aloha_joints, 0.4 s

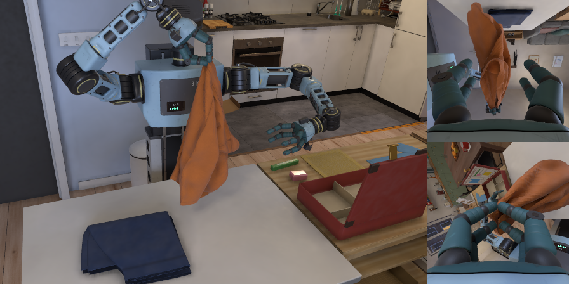R joints 120 36 -58 96 117 -87 -167, 386 -20 1370, 29 64 -71, -30 -64 -70, 0, tips 19 -8 128, 19 7 127, -19 8 128, -19 -8 128. L joints 104 92 -115 105 -17 73 -7, 393 255 1061, 2 -96 -27, 100 2 2, 84, tips 19 51 132, 19 -50 132, -19 -50 132, -19 49 132. Torso joints 696. Base. Camera 1398 -405 1677, -82 34 -47, 36 93 4
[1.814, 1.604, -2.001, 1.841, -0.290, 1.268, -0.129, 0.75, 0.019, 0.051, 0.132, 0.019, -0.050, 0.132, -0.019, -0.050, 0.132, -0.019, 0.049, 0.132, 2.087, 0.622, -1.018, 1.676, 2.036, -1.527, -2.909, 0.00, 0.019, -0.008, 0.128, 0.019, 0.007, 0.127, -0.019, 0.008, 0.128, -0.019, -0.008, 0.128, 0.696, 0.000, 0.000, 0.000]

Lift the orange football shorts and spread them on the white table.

[1.850, 1.619, -1.942, 1.957, -0.315, 1.159, -0.032, 0.64, 0.019, 0.043, 0.131, 0.019, -0.038, 0.132, -0.019, -0.038, 0.132, -0.019, 0.038, 0.132, 2.120, 0.625, -1.074, 1.658, 1.989, -1.505, -2.864, 0.00, 0.019, 0.014, 0.115, 0.019, -0.024, 0.105, -0.019, -0.023, 0.105, -0.019, 0.023, 0.105, 0.696, 0.000, 0.000, 0.000]
